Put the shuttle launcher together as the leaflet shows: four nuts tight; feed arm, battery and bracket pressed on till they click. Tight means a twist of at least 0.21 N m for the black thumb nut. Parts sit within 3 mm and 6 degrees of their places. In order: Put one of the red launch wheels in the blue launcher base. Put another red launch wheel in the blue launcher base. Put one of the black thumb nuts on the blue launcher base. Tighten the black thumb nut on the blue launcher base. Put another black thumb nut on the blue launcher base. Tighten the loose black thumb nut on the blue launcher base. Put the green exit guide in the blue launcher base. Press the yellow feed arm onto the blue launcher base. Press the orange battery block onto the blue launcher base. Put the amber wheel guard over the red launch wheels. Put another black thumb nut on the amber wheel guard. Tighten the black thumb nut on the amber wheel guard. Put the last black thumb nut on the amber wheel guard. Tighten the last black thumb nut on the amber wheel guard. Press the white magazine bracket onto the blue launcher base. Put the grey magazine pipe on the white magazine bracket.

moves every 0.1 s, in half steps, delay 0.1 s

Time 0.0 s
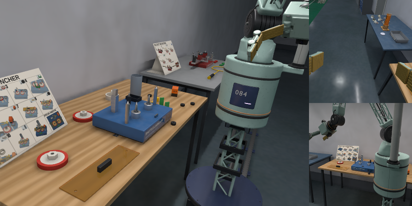C521 R586521404450551430420503560176e630363489

hold
B496500500
B487500500
B473500499
B460500499
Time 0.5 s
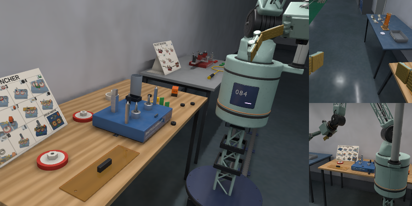C521 R587522406450552431420503560176e631363491

B449500498
B443500498
B440500498
B440500498
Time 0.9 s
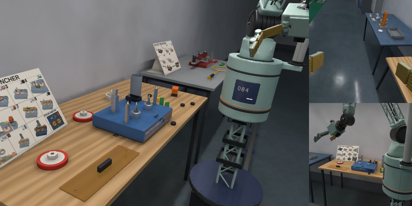C521 R596521426449552431421503561176e639363508

B443500498
B451500499
B461500499
B473500499
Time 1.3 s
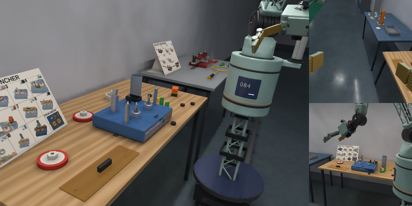C521 R605521447449551431421504561176e649363529

B486500499
hold
hold
hold
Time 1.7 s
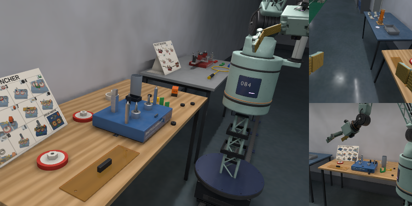C521 R607521452449551431421503561176e652363536

hold
hold
hold
R500504500
R500512500e500512500
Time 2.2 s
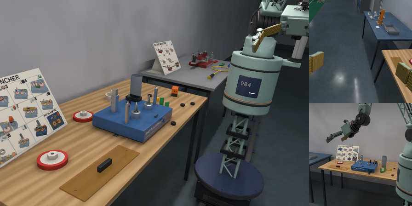C521 R607521451449551431421503561176e652363536

R500522500e501522503
R500532500e500534504
R500540500e500540500
R500550500e500548491
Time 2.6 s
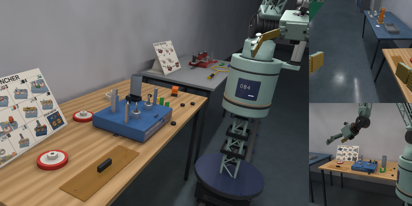C521 R607527452449552431421503561176e652367536

R500554500e499552484
R500550500e498548490
R500542500e501544498
R500540500e499540502
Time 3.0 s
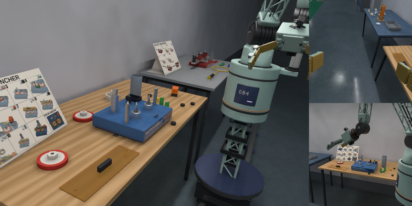C521 R607537451449552431421503561176e652377533

R501540498e500540504
R500542500e501542503
R499540502e500540504
R500542500e499542502
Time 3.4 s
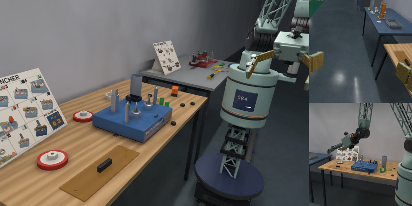C521 R607546452449551431421503561176e652386534

R501544498e501544498
R500542500e500542500
R500540500e500540504
R500540500e500542504
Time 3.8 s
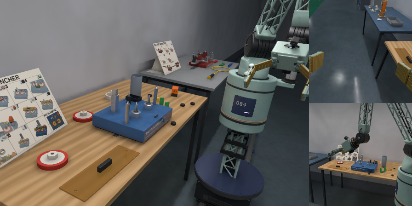C521 R607555451449551431421503561176e652395534

R500542500e499542502
R500542500e500542500
R500544500e499542497
R500542500e500542500
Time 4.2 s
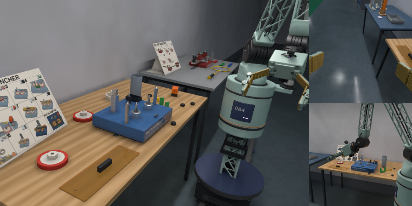C521 R607564451449551431421503561176e652404534

R500542500e499542502
R500540500e500540504
R500540500e500540504
R500536500e500538509
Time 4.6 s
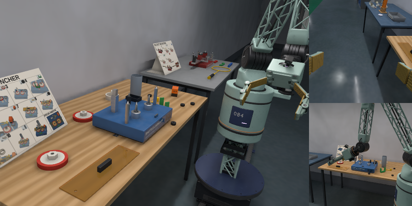C521 R607573451449551431421503561176e652412534

R500528500e501532516
R500518500e501520512
hold
hold
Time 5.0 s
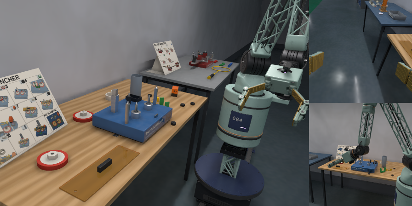C521 R607577451449551431421503561176e652419536

hold
hold
hold
R489504499500502500460
R476508495500502500460
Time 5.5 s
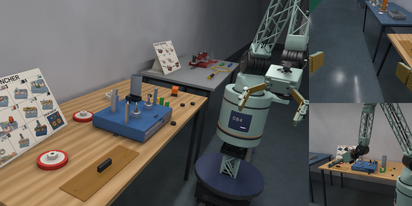C521 R607578451449551431421503561176e652419536

R453514487500504500460
R432518484500508500460
R409522481503512499460
R393526477503512499460
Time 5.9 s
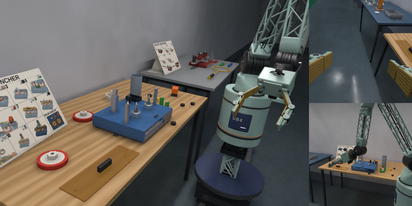C521 R596581449446552434424503565137e646421532

R379528477502514501460
R375530477500514500460
R373530481500514500460
R372530483500516500460
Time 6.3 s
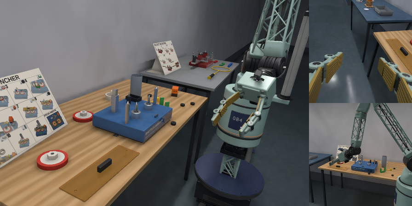C521 R571587444441553440430503571088e632427526

R372528483502516501474
R373528485502514501500
R371528489502514501500
R372528492500514500500
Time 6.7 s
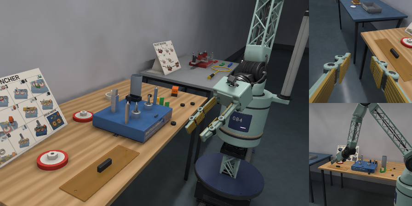C521 R547592441436554446437502577055e617435522

R371528493500514500500
R370526495500514500500
R370528495501514503500
R370526500501514503500
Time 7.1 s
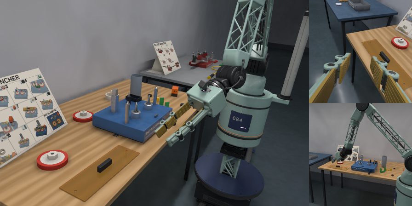C521 R517599439431556454446502584055e601443519

R371528502500514500500
R371524502500512500500
R372526505499512502500
R373526508501512503500
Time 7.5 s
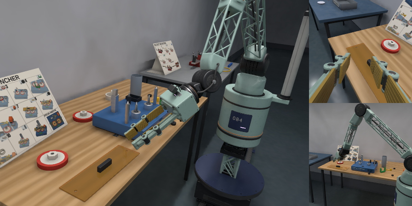C521 R490605439427557461454501589055e586452518

R371526511501514503500
R371524511500512500500
R372526514500512500500
R370524517499512502500
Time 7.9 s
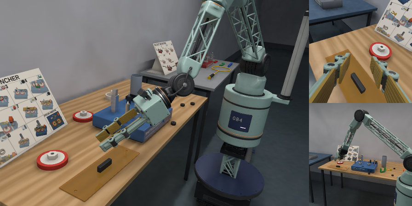C521 R463610441424557468462501592055e572463518

R377526518499512502500
R383524519499512502500
R397518518501510503500
R419514513501506503500
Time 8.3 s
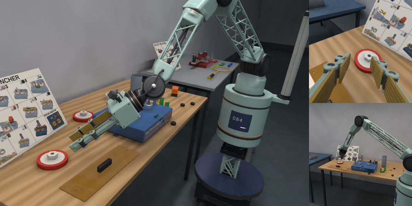C521 R437616445422558476470500595055e559475519

R444510510499504502500
R466506505498504504500
R486502502
R496500500
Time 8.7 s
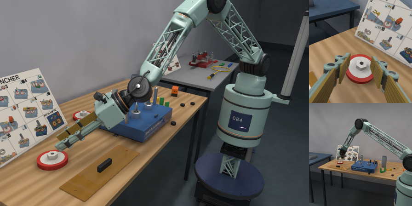C521 R427618447421558478473500596055e552482520

hold
R500500500500500500500
hold
hold
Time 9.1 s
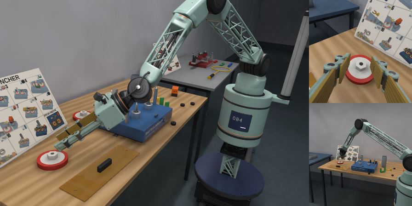C521 R426618447421557478474500596055e552483520

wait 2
R496504500
R488508501
R479520501500498500500
R476530499
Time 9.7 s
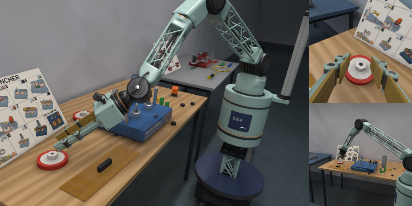C521 R425619448421558479474500596055e551483520

R475538496
R478540495
R482534495
R486528497
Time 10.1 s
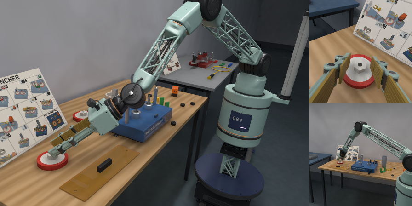C521 R421625447421558478473500596055e547491519

R490516497
R495508497499500502460
R498504499499500502460
R500500500500500500460
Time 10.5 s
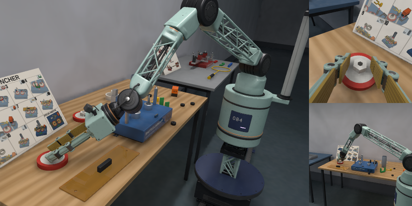C521 R418630447421558478473500596055e545495518

R500500500500500500460
R501500498500500500460
R500500500
hold
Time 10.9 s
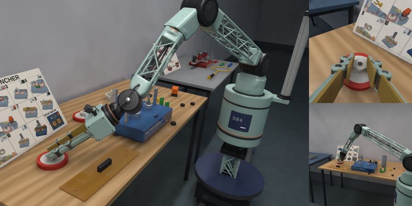C521 R418630447421557478473500596032e545495518

hold
R500492500
R502480501
R507462508500502500500
R517450520500504500500
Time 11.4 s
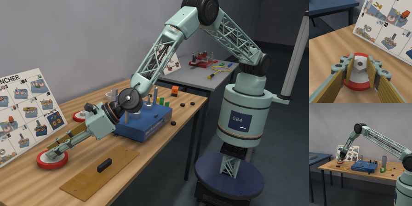C521 R418628447421557478473500596032e546494519

R532436534500508500500
R545426549501514498500
R559422565501520498500
R570426580502524496500
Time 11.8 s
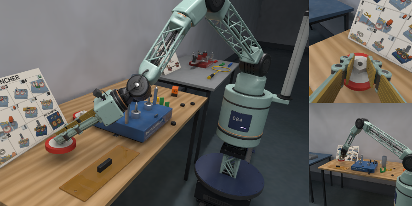C521 R425614455419556482479501598032e551481522

R576426585503526499500
R578428591505528498500
R579430591505528498500
R578430591504528497500
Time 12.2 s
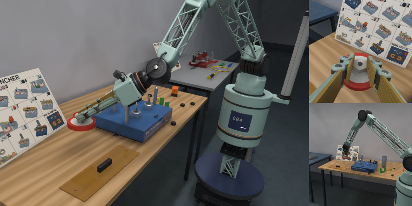C521 R441599472418557494494501600032e563461528

R578432589504530497500
R579436591504530497500
R583444593505530498500
R584454596503530499500
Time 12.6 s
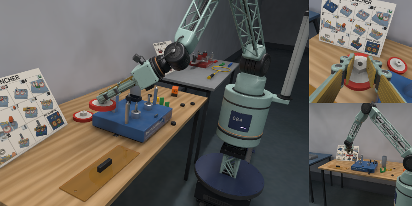C521 R458585491418557508511502599032e576445535

R587466598503532499500
R588478600505532498500
R586492595505532498500
R576504585504530497500
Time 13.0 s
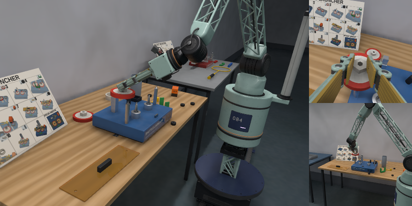C521 R476578510421557522528502596032e587434541

R559520570504524497500
R545530552504518497500
R529540532503512499500
R514540516503508499500
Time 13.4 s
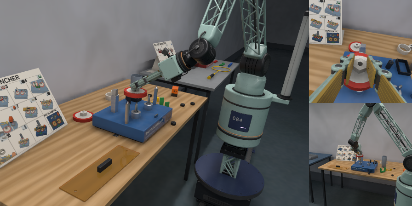C521 R488583524425557533541501591032e591432541

R504532504
R502522501
hold
hold
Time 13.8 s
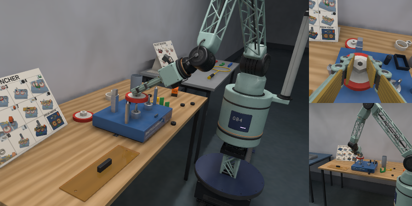C521 R489589525426557536543500590032e588436537

R502500501
hold
hold
R500504500
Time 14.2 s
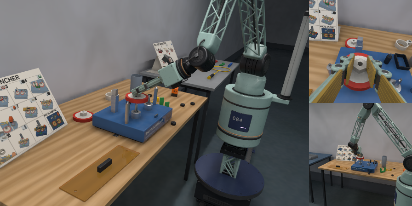C521 R489589525426557535543500590032e588436537

R500508500
R500512500500502500500
R502512501
R503512499
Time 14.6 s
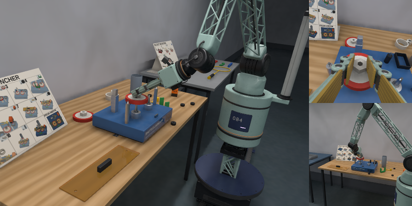C521 R489591525427558536544500590032e587437536

R502510501
R500510500
R500510500
R501510498
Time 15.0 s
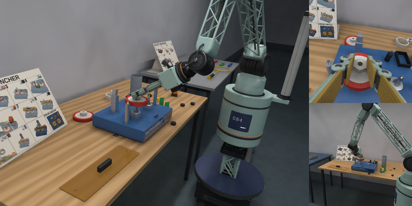C521 R489594525427558536544500590032e586439535

R500512500
R500512500
R500512500
R500510500
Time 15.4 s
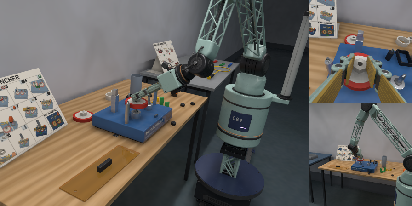C521 R489596525427557536544500590032e585441533

R500512500
R500510500
R500510500
R500510500
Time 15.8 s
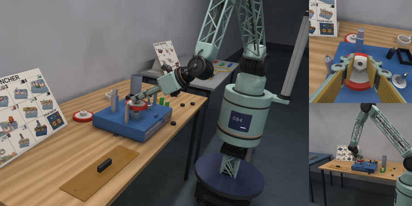C521 R489598525427557536544500590032e584442532

R500512500
R502512501
R502512501
R500510500
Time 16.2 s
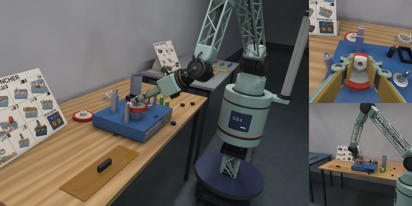C521 R489601525427557536544500590032e583444531

R500512500
R500512500
R500510500
R500510500
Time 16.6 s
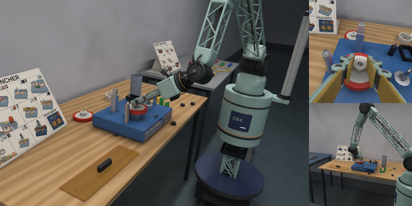C521 R489604525427557536544500590032e581446529

R500512500
R500500500500500500500
hold
hold
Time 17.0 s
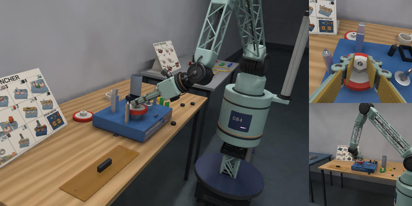C521 R489604525426557536544500590032e581447529

hold
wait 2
R500500500500500500516
hold
hold
